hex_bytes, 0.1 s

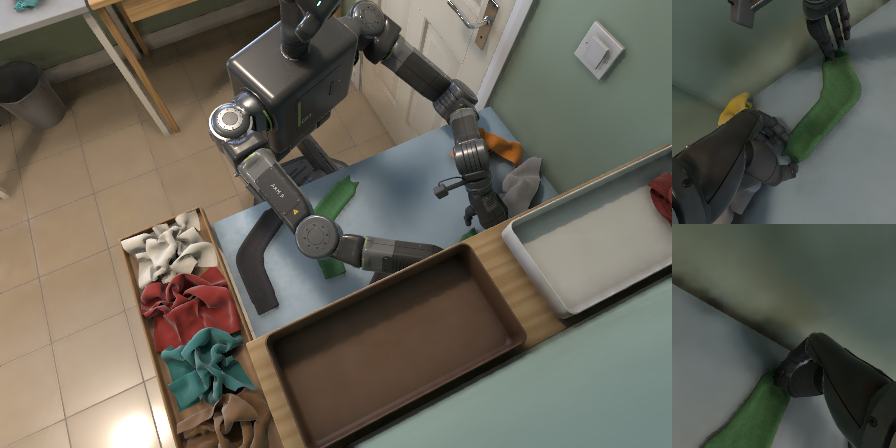R 282 1026 170, 0 100 1, 32 1 -95, 0, tips 15 38 125, 20 52 126, 8 50 127, -12 47 122, -28 49 109. L 333 1004 412, 1 100 -3, -57 3 82, 36, tips 15 -21 125, 21 -72 126, 4 -72 125, -12 -73 122, -27 -75 109. Base. Camera 1043, -3 92 40, 100 3 0

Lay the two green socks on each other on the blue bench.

800800800800800800FFF80080080080080080080080080080080080080080080080F8017FD7FE805740A00800800800800800800800800800800800800800800800800800800
